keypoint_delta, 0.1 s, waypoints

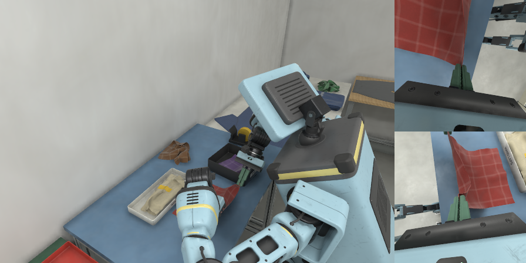R 173 727 827, -42 77 -48, -83 -11 54, 2. L 51 730 640, 23 97 10, 83 -15 -54, 2. Base. Camera 821, 0 50 86, 100 1 0

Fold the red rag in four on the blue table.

R505493496512499493519504488 L505496496512495493520497488 B499499500
